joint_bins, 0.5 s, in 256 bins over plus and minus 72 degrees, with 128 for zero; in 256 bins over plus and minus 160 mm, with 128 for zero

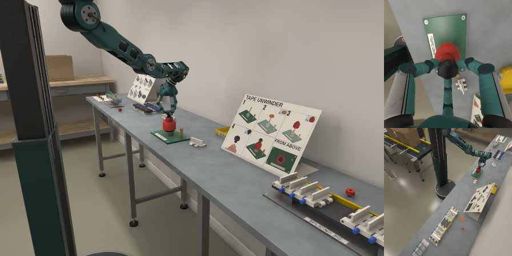R joints -36 51 37 35 -110 62, 461 347 148, 0 0 -100, 94 -35 0, 43, tips 0 -30 153, 26 15 153, -26 15 153. Torso joints 830. Base. Camera 160 -1123 517, 27 92 -30, 96 -28 0

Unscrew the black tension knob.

128 101 182 126 168 223 84 128 126 128 130 129 128 125 129 128 128 128 128 128
